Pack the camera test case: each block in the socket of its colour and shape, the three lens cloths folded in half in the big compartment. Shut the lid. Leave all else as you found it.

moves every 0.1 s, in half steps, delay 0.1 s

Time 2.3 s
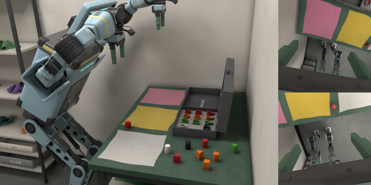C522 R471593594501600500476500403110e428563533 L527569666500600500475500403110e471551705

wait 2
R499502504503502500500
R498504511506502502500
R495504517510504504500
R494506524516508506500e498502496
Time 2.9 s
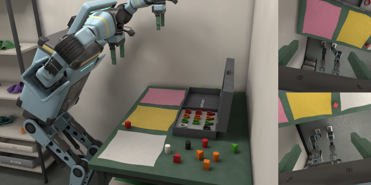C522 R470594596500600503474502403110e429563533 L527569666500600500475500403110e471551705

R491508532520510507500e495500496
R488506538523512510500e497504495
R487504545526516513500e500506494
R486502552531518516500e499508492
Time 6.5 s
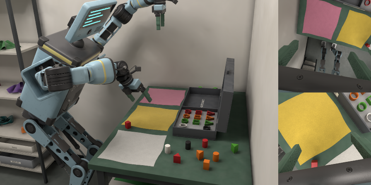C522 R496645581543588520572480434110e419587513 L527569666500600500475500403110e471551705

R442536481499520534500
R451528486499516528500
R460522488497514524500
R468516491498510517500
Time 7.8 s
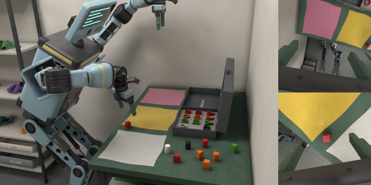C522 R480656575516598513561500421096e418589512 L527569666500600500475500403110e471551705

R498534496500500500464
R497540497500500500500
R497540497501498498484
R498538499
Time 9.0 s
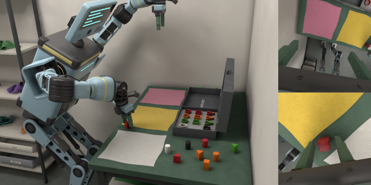C522 R479673575516598513562500421044e420598511 L527569666500600500475500403110e471551705

R500500500500500500495
hold
R500500500500500500495
hold
R500500500500500500495
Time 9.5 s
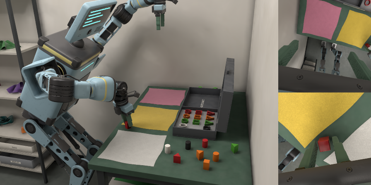C522 R479673575516598513562500421034e420598511 L527569666500600500475500403110e471551705

hold
R500500500500500500495
hold
R500500500500500500495
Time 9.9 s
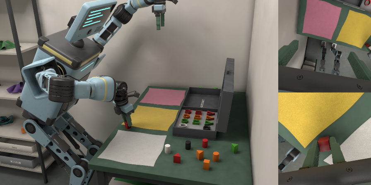C522 R479673575516598513562500422024e420598511 L527569666500600500475500403110e471551705

hold
R500500500500500500495
hold
R501500498500500500495
hold
R500500500500500500504
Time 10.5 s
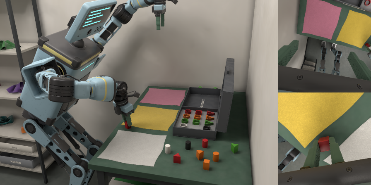C522 R479673574516598513562500422021e420598511 L527569666500600500475500403110e471551705

hold
hold
R500492500e500488503 L497502500
R500482500 L496506499
R499466502 L493512499
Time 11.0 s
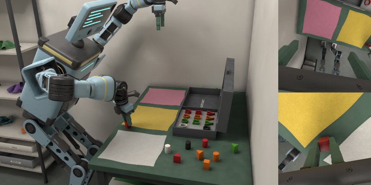C522 R479672574516598513562500422021e420597511 L527570665500600500475500403110e471551705

R500452500 L489514498e502500531
R503436497 L483520498e503502540
R508428494 L479528497e503504542
R522428482 L474536496e501508544
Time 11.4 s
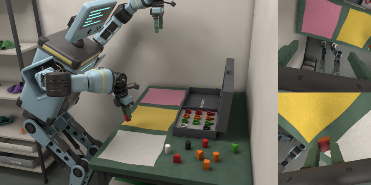C522 R480658574516598513562500421021e418591511 L523574665500600500475500403110e472551713

R538434466 L470540495e501510544
R555454453 L467544495e500510543
R567474442 L463548494e506518542
R574488437 L463548494500500500500e514528542
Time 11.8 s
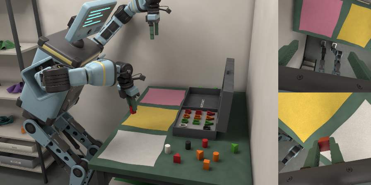C522 R491647564516598514562501422021e418588513 L515584663500600500475500403110e472554723

R502500501500500500500 L502502501
hold
L497500503
hold
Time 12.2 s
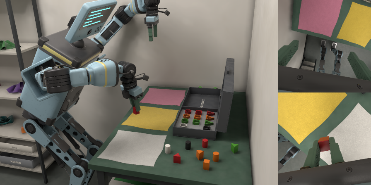C522 R491647564516598513562500422021e418588512 L516584663500600500475500403110e472554723

hold
R502500501
R505500497
R511500494
R522498484
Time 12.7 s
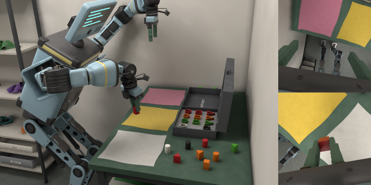C522 R492647563516598514562501422021e419589512 L516584663500600500475500403110e472554723

R534498474
R546498463e518500510
R557496454e525502514
R565494445e532504518
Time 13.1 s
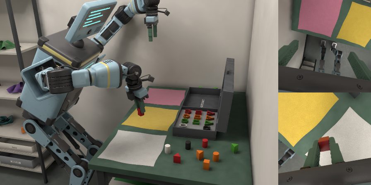C522 R498647558516598514562501422021e421589514 L516584663500600500475500403110e472554723

R567496442e537504522
R566498446
R562498451
R551496460
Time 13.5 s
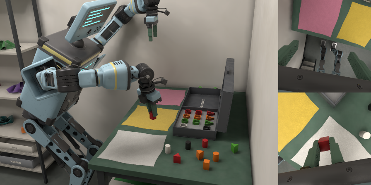C522 R514646544515598514562502422021e431591520 L516584663500600500475500403110e472554723

R538496469
R526498480
R518498489
hold
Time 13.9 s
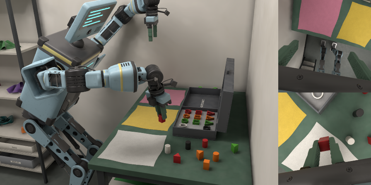C522 R521646538516598514562501422021e435593523 L516584663500600500475500403110e472554723

R503500500
hold
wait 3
R502498504
R500498506
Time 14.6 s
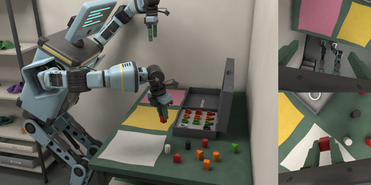C522 R522646537516598514562501422021e436593524 L516584663500600500475500403110e472554723

hold
hold
hold
B500498500
B500492500
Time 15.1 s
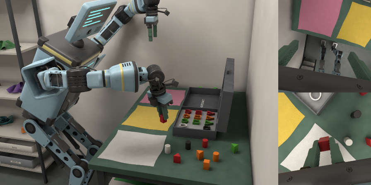C522 R522646537516598514562501422021e436593524 L516584663500600500475500403110e472554723

B500483500
B500476500
B500472500
B500472501
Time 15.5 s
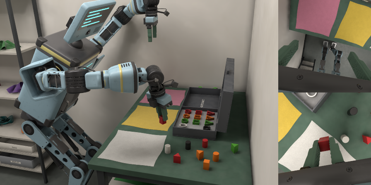C522 R521645532516598513562501422021e435593518 L514584658500600499475499403110e470554717

B500475501
B500481500
B500490500
B500496503
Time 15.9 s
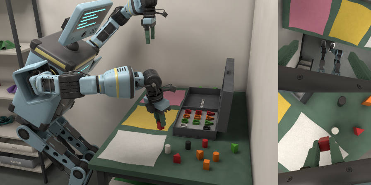C522 R518646521516598514562501422021e432593507 L511584647500600500475500403110e468554706

B502496512
B504491525
B506486539
B507481550
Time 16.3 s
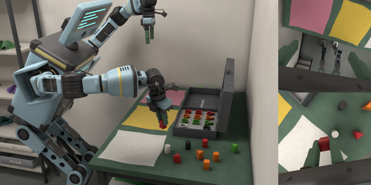C522 R522645525515598514565501424021e437593506 L511584650500600499479500402110e465554707

B509477560
B510474567
B511473572
B511472574
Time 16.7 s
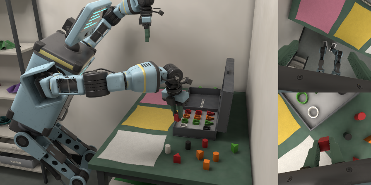C522 R541645542512598517578501437021e460593509 L507584663500600500497500400110e452554712

B511472574
B511474571
B510476566
R502500501 B509478558
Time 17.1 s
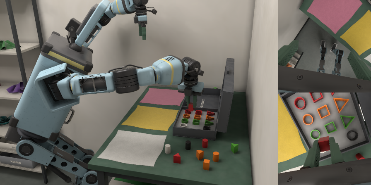C522 R559646568508598519590501456021e487593519 L499584679501600500519500402110e435554714

B507482547
B505487536
B503491523
B501496511
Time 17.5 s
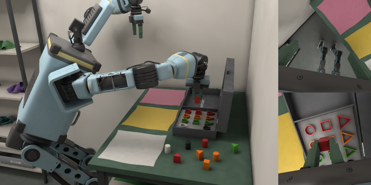C522 R569646589505598520596501470021e506593530 L492584689500600500534500406110e422554714

hold
hold
hold
hold
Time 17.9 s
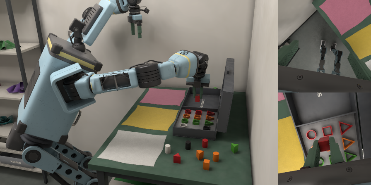C522 R569645591505598520596501471021e506593530 L491584690500600500535500406110e422554714

hold
R502506501
R505514504
R509526508500498497500
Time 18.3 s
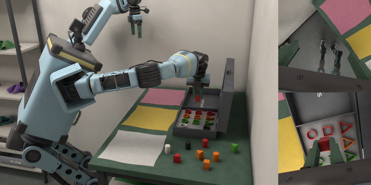C522 R569646591505598520596501471021e507594531 L491584690500600500535500406110e422554714

R512534511
R511538509500498497500
R506536508
R503534503
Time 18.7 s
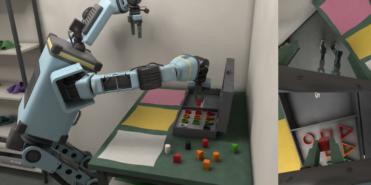C522 R571653593506598520596500473021e508597532 L491584690500600500535500406110e422554714

R500530500
R500524500
R500518500
hold
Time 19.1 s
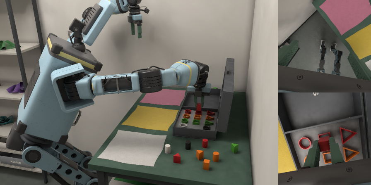C522 R571660593507598520596499473021e508600533 L491584690500600500535500406110e422554714

R500502500
hold
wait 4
R500502497
hold
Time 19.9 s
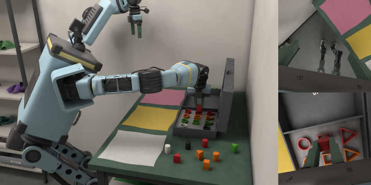C522 R571661593507598520596499473021e508601533 L491584690500600500535500406110e422554714

hold
hold
R500502503
R499504504
R500506503
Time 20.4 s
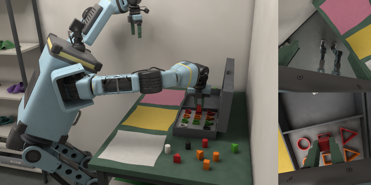C522 R571661593507598520596499473021e508601533 L491584690500600500535500406110e422554714

R502508501
R500508500
R500508500
R500510500e500494503
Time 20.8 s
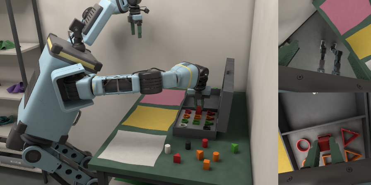C522 R571663593507598520596499473021e508602533 L491584690500600500535500406110e422554714

R500510500e502496504
R500508500
R500510500
hold
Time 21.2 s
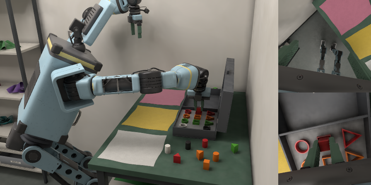C522 R571665594507598520596499473021e508602533 L491584690500600500535500406110e422554714

hold
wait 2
R500502500500498500513
hold
hold
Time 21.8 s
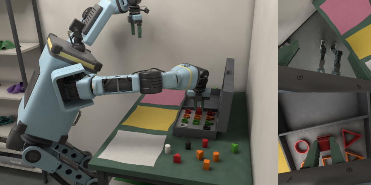C522 R571665594506598520596499474030e508602533 L491584690500600500535500406110e422554714

hold
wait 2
R500492500
R500482500
R500468500
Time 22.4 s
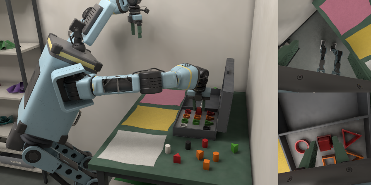C522 R571664594506598520596499474034e508602533 L491584690500600500535500406110e422554714

R500458497
R499448492500502500500
R496446480501506498500
R490458454504512498500
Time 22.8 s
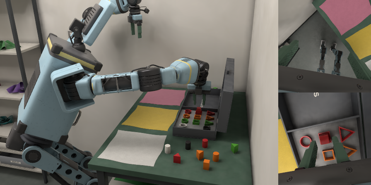C522 R571654592507598520596499472034e508598532 L491584690500600500535500406110e422554714

R485474426507516495503e475482417
R483486410510520495500
R481492409510522495500
R483494408510522495500
